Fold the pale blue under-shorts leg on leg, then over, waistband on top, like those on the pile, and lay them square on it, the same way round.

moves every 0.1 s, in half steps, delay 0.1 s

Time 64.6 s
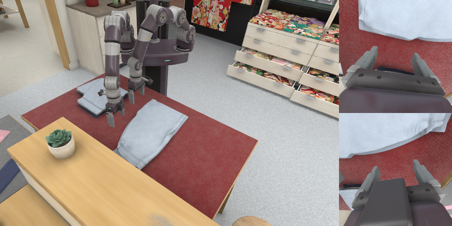C540 R436706472500600500465500406093e437598520 L459706521500600500452500412093e486593552

hold
hold
R503490499500502500500 L502492501
R504484498500506500495 L503484499500502500495
R505476493500510500500 L506478499500504500500
R507472490500512500494 L506474499500506500494
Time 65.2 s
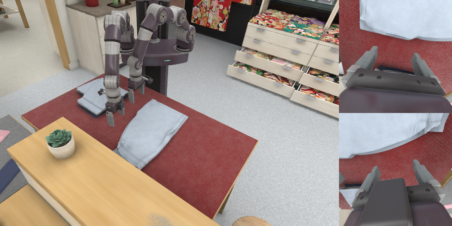C540 R436705471500600500463500407088e437597520 L459704521500600500452500413088e487592553

R509468484499516502500 L507470497500510500500
R510466482500520500493 L509466497500512500493
R509464480500522500500 L509464497500512500500
R509462480500522500495 L509464497500510500495
R509464484500520500500 L508464496500510500500
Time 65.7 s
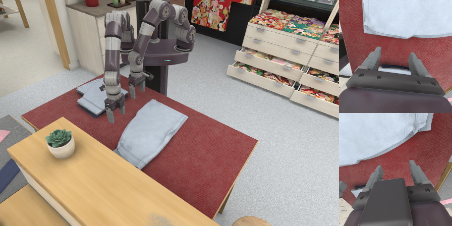C540 R438697466500600500449500414075e438595521 L461696520500600500444500417075e490587555

R509464487500516500500 L507464497500508500500
R506468495500510500500 L504468501500506500500
R504472498 L503472502
R502476501 L502476501
R502480501 L502482501
